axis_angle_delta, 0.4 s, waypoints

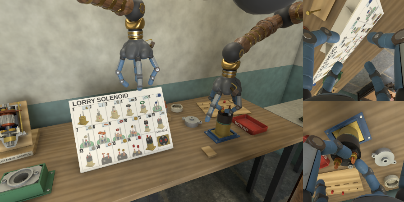R 407 -8 148, 0 0 -100, 93 36 0, 18, tips 0 -19 162, 129 0 170, -1 19 162, -129 0 171. L 505 385 319, 0 0 -100, -17 -99 0, 83, tips 0 51 179, 52 0 179, 0 -51 178, -52 0 179. Base. Camera -191 553 569, 86 -28 -43, -32 -95 -3

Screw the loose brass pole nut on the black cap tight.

right position: 0.0 -0.1 0.0; rotation: 0.01 0.00 1.00 37.3; gripper: 1.6; thumb: 0.0 0.2 0.1; index: 1.6 0.0 -1.2; middle: 0.1 -0.3 0.1; ring: -1.7 0.0 -1.4
left position: 0.0 0.0 0.0; gripper: 8.3; index: -0.1 0.0 0.0; middle: 0.0 0.0 0.0; ring: 0.0 0.0 0.0
base: 0.0 0.0 0.0
